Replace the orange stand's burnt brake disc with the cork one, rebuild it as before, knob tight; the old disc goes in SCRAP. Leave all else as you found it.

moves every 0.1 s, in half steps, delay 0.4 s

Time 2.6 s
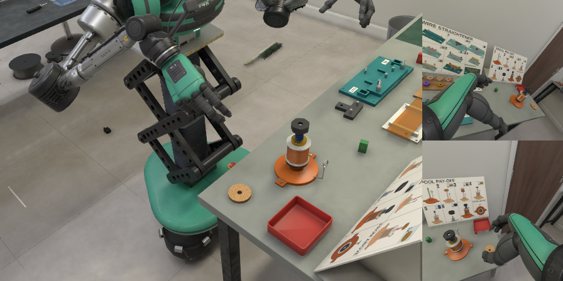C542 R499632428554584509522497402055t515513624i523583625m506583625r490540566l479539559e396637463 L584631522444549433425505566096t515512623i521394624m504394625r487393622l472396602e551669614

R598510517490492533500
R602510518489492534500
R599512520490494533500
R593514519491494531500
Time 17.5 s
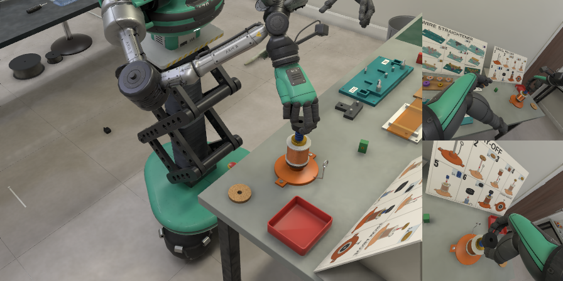C542 R543652434500600500533500406033t514522624i524570625m506570625r490540563l479539557e454634452 L584631522444549433425505566096t515512623i521394624m504394625r487393622l472396602e551669614

R500500500501386498500t502517496i498491498m500492498l500501498
R500498500501394498500t501515497i498492498m500493498l500501498
R499488497501432498500t501514497r499501499
R498478499t501516497i499490498r499501499l500501499
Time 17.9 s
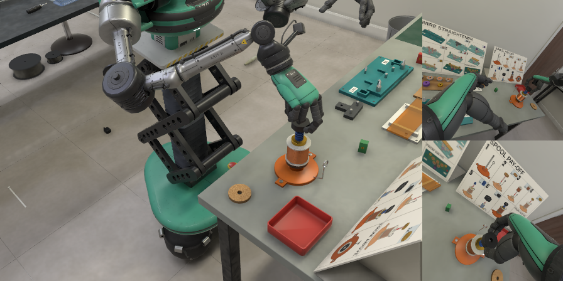C542 R543652434499600500576501435034t515521624i524570626m507570625r491540559l479540554e444633450 L584630522444549433425505566096t515512623i521394624m504394625r487393622l472396602e551669614

R498472499503494499500t501519496m500492497
R500474500t501520495i498489497m500491497r500501499
R500482500500500500500i498489497r500502499
hold
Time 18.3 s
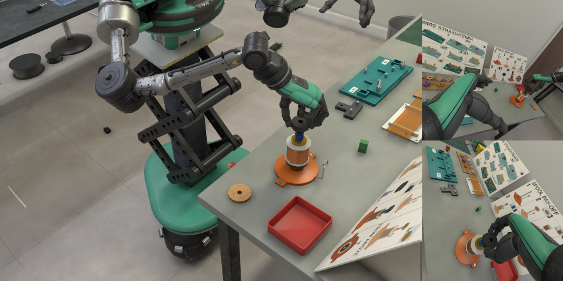C542 R543652434499600499600501500035t515521624i524571626m506570625r490541557l478541552e442632449 L585631522444549433425505566096t515512623i521394624m504394625r487393622l472396602e551669614

Rt502521495
Rt502522495m500490497
R500500506
R497500526
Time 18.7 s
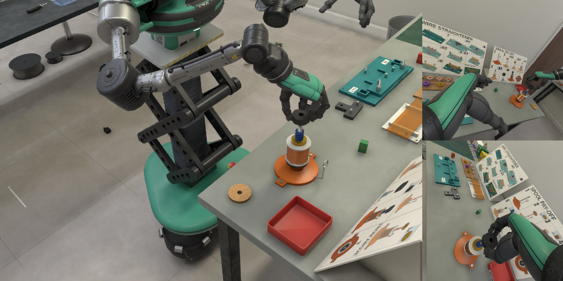C542 R543647434500600500600500502034t514521624i524570625m506570625r490542556l478542551e444630449 L584631522444549433425505566096t515512623i521394624m504394625r487393622l472396602e551669614

R495504549500502500500
R493524570
R494548579500502500500
R494574568502504501500
R495590554
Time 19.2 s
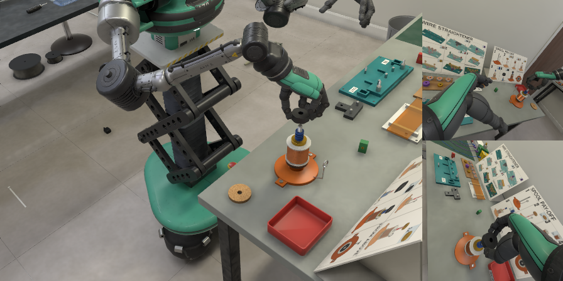C542 R543647435500600500600500502034t514521624i524570625m506570625r490543556l478542551e443631449 L584631522444549433425505566096t515512623i521394624m504394625r487393622l472396602e551669614

R495600547502502501500t502521495m500491497
R497598542500502500500e478532513
R496584533500502500500
R497564525500502500500
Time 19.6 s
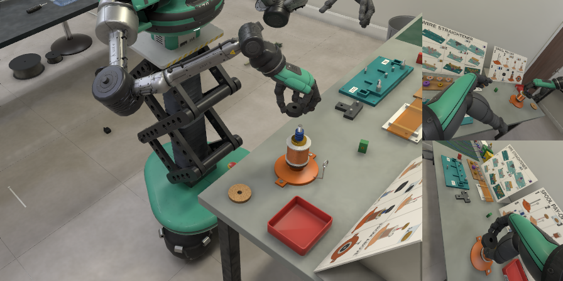C542 R542656451500600500600500499034t514521624i524570625m507570625r490543556l478542551e439636450 L584631522444549433425505566096t515512623i521394624m504394625r487393622l472396602e551669614

R498546516
R499534508
R499528502
R499524502
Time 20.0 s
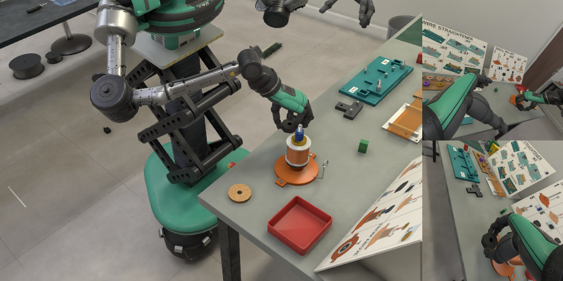C542 R542675459499600500600501498034t514521624i524570625m507570625r490543556l478542551e435643454 L584631522444549433425505566096t515512623i521394624m504394625r487393622l472396602e551669614

R500514500
hold
hold
hold
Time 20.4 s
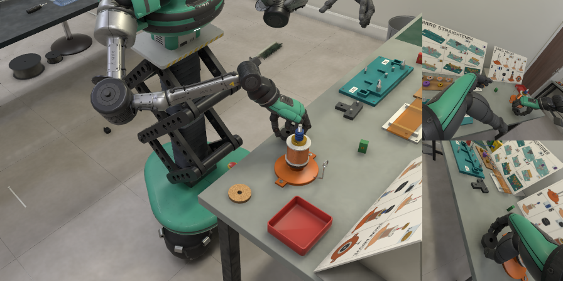C542 R541685462499600500600501497034t514521624i524570625m507570625r490543556l478542551e434646455 L584631522444549433425505566096t515512623i521394624m504394625r487393622l472396602e551669614

Rt501511498i499494499m500495499
Rt499500500i500499500m500499500
Rt500499500i500501500m500501500
Rt500499500i500502500m500502500
Rt500499500i500503500m500503500
Rt500498500i500503500m500503500
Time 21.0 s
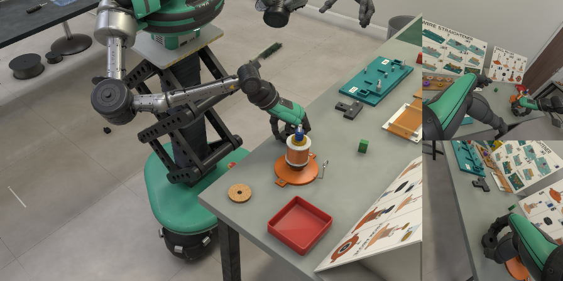C542 R541687462500600500600500497035t515520624i524570625m507570625r490543556l478542551e434647456 L584631522444549433425505566096t515512623i521394624m504394625r487393622l472396602e551669614

Rt500494500i500507500m500507500r500498503l501498502
Rt501496500r500499503l501498503
Rr500498507l501498506
Rr500500504l500499505
R500486500t500496500i500504500m500504500r500500502l500499503
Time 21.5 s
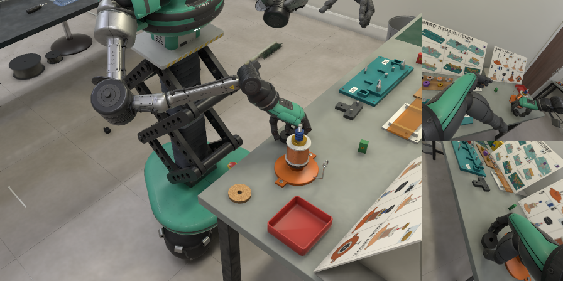C542 R541687462499600500600501497040t514518625i524574626m507573625r490543556l478542551e434647456 L584631522444549433425505566096t515512623i521394624m504394625r487393622l472396602e551669614

R500466500501502498500t500491500i500509500m500510500r500500502l500500502
R492452497501508496500t500489500i500511500m500511500
R483448494507516494500t500492500r500500502l500500502
R474454488510524491500r500500502
